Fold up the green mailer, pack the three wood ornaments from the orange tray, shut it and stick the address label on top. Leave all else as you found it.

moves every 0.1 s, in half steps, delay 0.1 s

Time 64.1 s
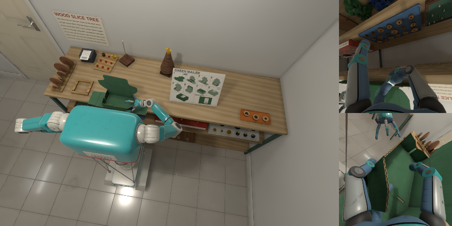C563 R430836433410543511512498599126t500441624i546500623m500597607r482500623e526816372 L351862416542553573414550513000t500492608i573500623m500507591r428500623e275787363

L501502546500504500500
L500502555500506500500
L499496549498506499500
L498474529489508492500
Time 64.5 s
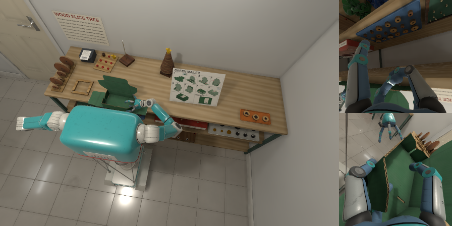C563 R430836433410543511512498599126t500441624i546500623m500597607r482500623e526816372 L351863425545553572415550515000t500492608i573500623m500507591r428500623e275787369

L498452508481514485500
L499438497475518480500
L500432496472520476500r499500499
R502514501 L503438495473520479500r498500498
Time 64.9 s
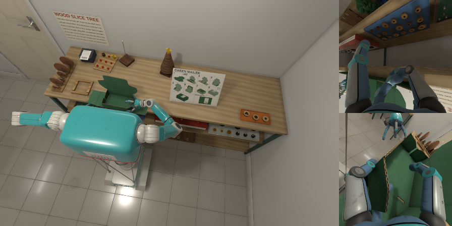C563 R430836433410543511512498599126t500442624i546500623m500597607r482500623e526816372 L351852427558557558424563515000t500492608i573500623m500507591r429500624e270771372

Rt500492499m500501499r490500501 L503448495477520483500r496500498
Rt500489498m500502499r491500500 L502450496479520484500r494500497
Rt500488498r491500500 L501444503474526484500r493500497e499516454
Rt500491498r491500501 L505434512471532482500r495500498
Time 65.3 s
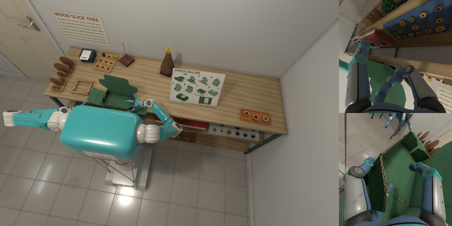C563 R430836433410543512513498599126t500431622i546500623m500601604r484500621e526816372 L351841425573557537435575512000t500492608i573500623m500507591r427500622e269769364

Rm500496504r489500502 L512430516469538481500r499500500
Rt500503502m500496504r487500504 L515430515471540482500r503500502
L519430515472544485500r506500504
L522438514474542489500r506500503
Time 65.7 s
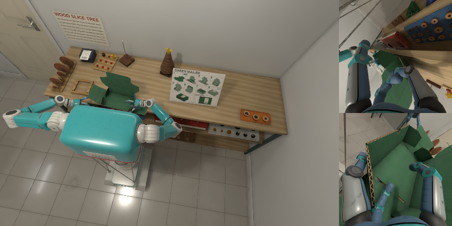C563 R430836433411543513513498599126t500426621i546500623m500601604r484500622e526815372 L355824427587550497450586510000t500492608i573500623m500507591r428500624e271771373

L514464507483526493500r506500502
L506488501494510499500r502500500
L501498498r497500498
Rt500517502m500496504r491500501 Lr493500496
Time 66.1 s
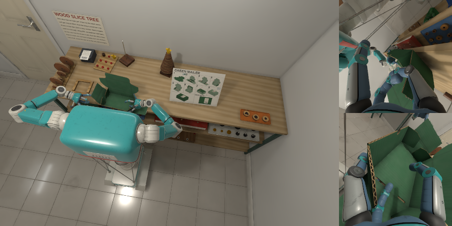C563 R430836433411543512513498599126t500426622i546500623m500601604r483500623e526815372 L357820428587547484454588509000t500492608i573500623m500507591r432500625e272773379

Rr492500500 Lr492500495
Rt500518501 Lr490500494
Rt500519499r492500500 L502498501r491500496
Rt500516500r491500501 L503500499r499500501
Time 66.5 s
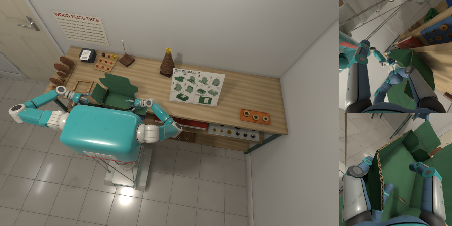C563 R430836433410543512512498599126t500438623i546500623m500601604r485500621e526815372 L357820428587547484454588509000t500492608i573500623m500507591r423500620e272773379

Rt500510501r489500502 Lr506500504
Lr506500504
L502498501r508500504
Lr511500505
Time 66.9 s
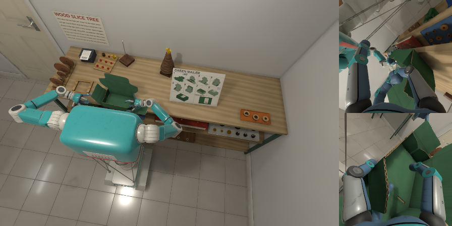C563 R430836433410543512512499599126t500442623i546500623m500601604r485500620e526815373 L357820427587547484454588509000t500492608i573500623m500507591r423500622e272773379

Lr511500505
hold
hold
hold
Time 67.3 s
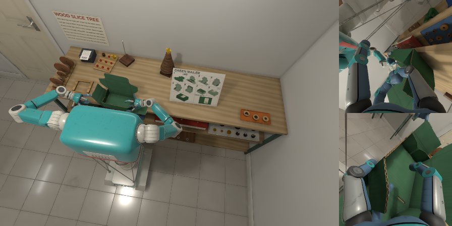C563 R430836433410543511512499599126t500442623i546500623m500601604r485500620e526815373 L357820428587547484454588509000t500492608i573500623m500507591r431500626e272773379

L521482516494518503500
L541468529485534510500
L555464534485534519500
L557470528490526524500
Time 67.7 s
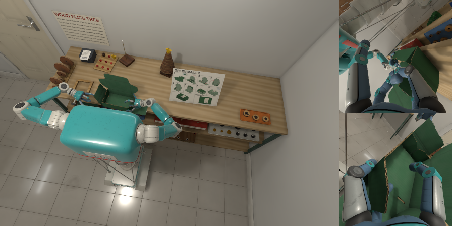C563 R430836433410543511512499599126t500442623i546500623m500601604r484500621e526815373 L363816431580550467451586510000t500492608i573500623m500507591r435500627e278777394

L558478519494518528500
L558488515499510531500
L557498512505504537500e545482569
L558504510508502540500
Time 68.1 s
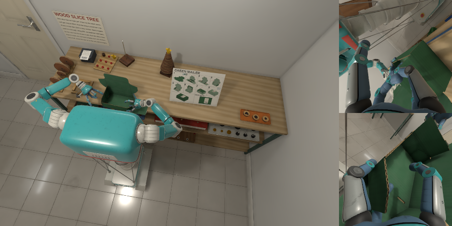C563 R430836433411543511512498599126t500442623i546500623m500601604r484500621e525815373 L375813435563565457434574514000t500492608i573500623m500507591r436500627e289775411

L556514509511500544500
L553524508510500546500
L543532509510500549500r498500499
L536540510510500549500
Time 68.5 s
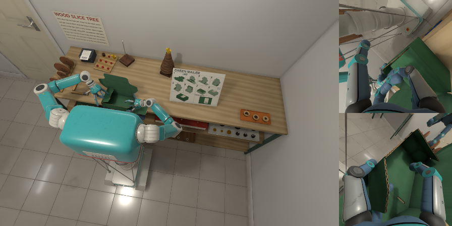C563 R430836433411543511512498599126t500442623i546500623m500601604r484500621e525815373 L386817437537585462413546519000t500492608i573500623m500507591r437500628e303773425

L521546507509500543500
L506548506506500535500
L490546506504498522500
L480540508501498512500
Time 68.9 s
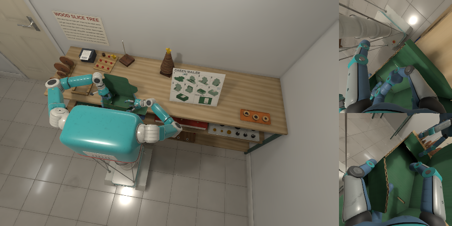C563 R430836433411543511512498599126t500442623i546500623m500601604r484500621e525815373 L388827438510594469404517521000t500492608i573500623m500507591r437500627e314773432

L480534503499500506500
L487528502
L493520501t500484478m500503502
Lt500484479
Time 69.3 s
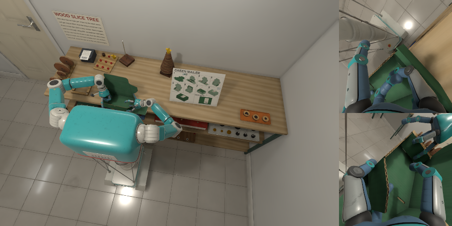C563 R430836433410543511512498599126t500442623i546500623m500601604r484500621e525815373 L386832439506595470403513521000t500491608i573500623m500506591r436500627e314775431

hold
Lm500504501
Rt500493500m500496504r493500500
Rt500495501r493500499
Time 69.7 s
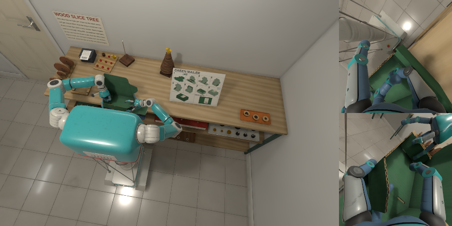C563 R430836433410543511512498599126t500442623i546500623m500601604r484500621e525815373 L386832439505595470403512521000t500489608i573500623m500505591r436500627e314775432

Rr493500499
Rt500495500r493500499 Lm500505501
Rt500493500r493500499
Rt500493499 L495514502
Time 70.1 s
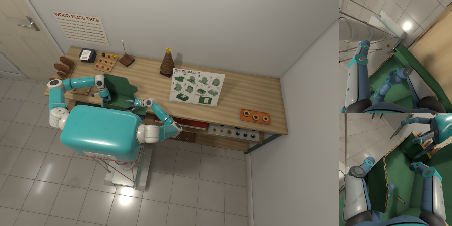C563 R430836433410543512512498599126t500433623i546500623m500601604r489500615e525815373 L386832439505595470403512521000t500489608i573500623m500504591r436500627e315775432

Rt500492498r491500502
hold
hold
hold
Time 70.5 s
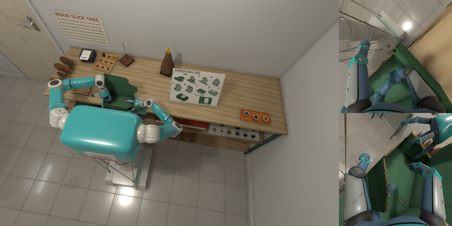C563 R430836433410543512512498599126t500426622i546500623m500601604r490500614e525815373 L386832439505595470403512521000t500489608i573500623m500504591r436500627e315775432

R529508497t500495498m500498502r491500504
R554500497500500500500t500499500m500499501r497500502
R565486496503502495500i501500500m500501499r500500499
R560468498505504487500t500501501i503500500r500500499
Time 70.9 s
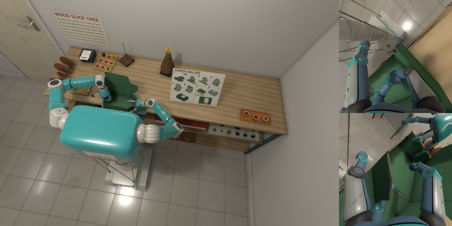C563 R437835433411544512512498599126t500423621i546500623m500599605r488500616e531813370 L386832439505595470403512521000t500489608i573500623m500504591r436500627e315775432

R548454498507502479500t500499500i505500500m500500501r497500500
R533448497509498471500t500503501i512500500m500490509r483500505
R505444498513488459500t500508502i513500500m500482514r472500507
R479442498515476451500t500511501m500479514r465500506
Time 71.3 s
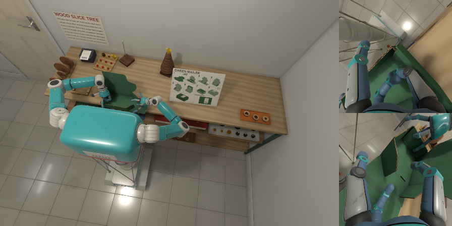C563 R447826432421559515511490599126t500425622i554500624m500595610r480500618e539802375 L385833439505595470403512521000t500489608i573500623m500504591r435500627e314775431

R463444501514472444500t500510500m500484508r465500503
R456450502514470444500t500507500m500488504
R450466510510470447500m500489501r486500500
R441484516504470450500m500490500
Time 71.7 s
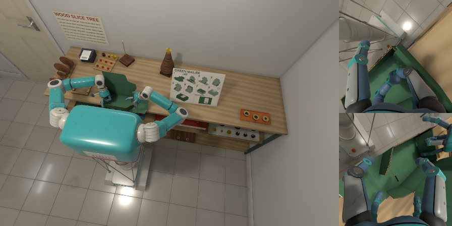C563 R438816433452587508479480596120t500437623i561500623m500570623r441500623e528787401 L385833439505595470403512521000t500489608i573500623m500504591r435500627e314775431

R429500523499470450500t500501500m500492500
R421512529499470450500
R424522528499470454500
R434530526498474461500m500499500
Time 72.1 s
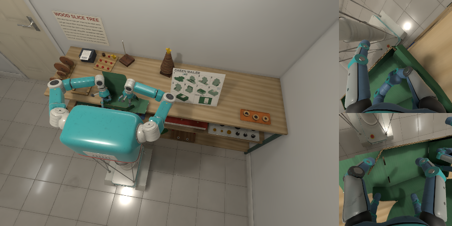C563 R425818437482598502455490589111t500438623i561500623m500562623r439500623e500776418 L385833439505595470403512521000t500489608i573500623m500504591r435500627e314775431

R457548520498484474500
R481564515500494487500
R494572511
R500572509
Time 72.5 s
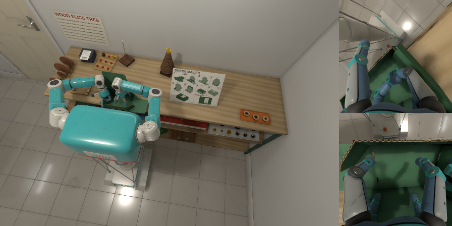C563 R418832441500600500446500584111t500438623i561500623m500562623r439500623e487778419 L385833439505595470403512521000t500489608i573500623m500504591r435500627e314775431

R501562507
R502548505
R500526504r499500500
R499510502500498500500
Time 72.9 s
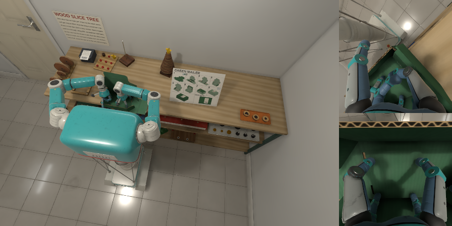C563 R418842443499600500446500584111t500438623i561500623m500562623r439500623e486782417 L386833439505595470403512521000t500489608i573500623m500504591r435500627e315775431

hold
Ri501500500
hold
R500512500
R500518500
R500524500
R500526500
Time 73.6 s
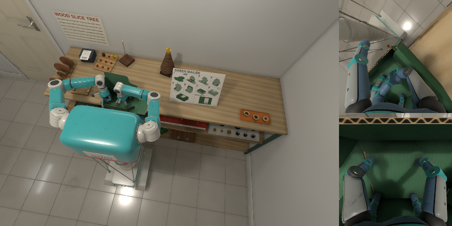C563 R418842443499600500445499584111t500438623i561500623m500562623r438500623e486782417 L386833439505595470403512521000t500489608i573500623m500504591r435500627e315775431

R500528500
hold
Ri501500501
Rr500500501
hold
Rt500501501
Ri502500501 L493510496497498501500
R500530500 L494510490494498520500
L493510483492498541500
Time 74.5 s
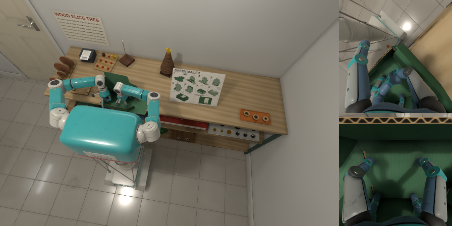C563 R418842443499600500445499583111t500438623i561500623m500562623r438500623e486782417 L385833438499595469402506521000t500489608i573500623m500504591r434500626e317775433

L490506488495498540500
L487502495498498529500m500505500
L484498501499498515500
Rm500499500r501500501 L479496505498498508500
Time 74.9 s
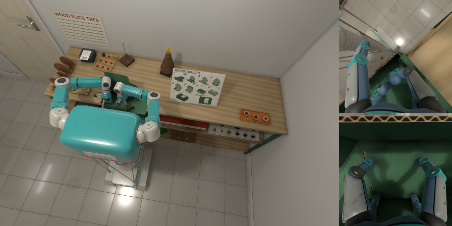C563 R418842443499600500445499583111t500438623i561500623m500562623r438500623e486782417 L383834436478592467403485521000t500489608i573500623m500504590r432500626e325774436

Rr501500502 L481498506
R503530499
hold
Ri503500500 L499500502500500500500
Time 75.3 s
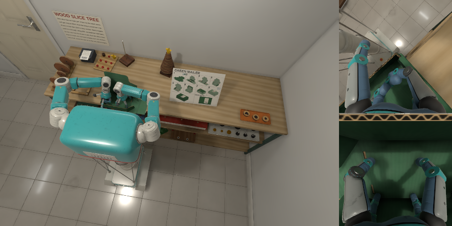C563 R417842443499600500445499583110t500438623i561500623m500561623r438500623e485782417 L382834436477592467404484522000t500489608i573500623m500504590r432500626e325774436

Rm500501500
hold
Rt500501500
hold
L495498504
L485498508499494502500
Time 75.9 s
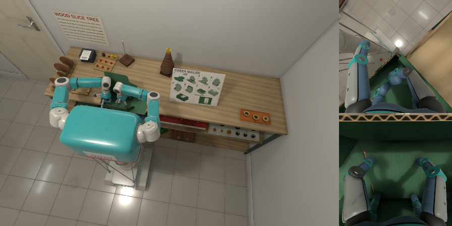C563 R417842443499600501445499583111t500438623i561500623m500562623r438500623e485782417 L382834436477592467404484522000t500489608i573500623m500504590r433500626e325774436

L475496509498492504500
R505530498 L470494509499494506500
Rr501500501 L473492508501496507500
Ri497500501m500499500 L478490507
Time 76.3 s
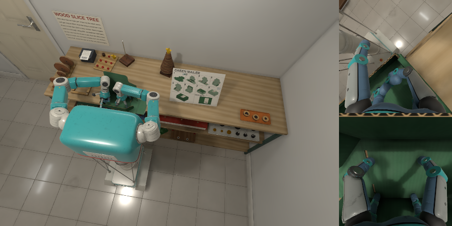C563 R417842443500600501445499583112t500438623i566500622m500563623r437500623e484782417 L379833437477591466404483522000t500489608i573500623m500504590r434500626e323772436

R511530497 L478490507502494508500
hold
R511532497t500505501i492500502m500493501r506500501
Rt500509502i486500503m500487502r512500502
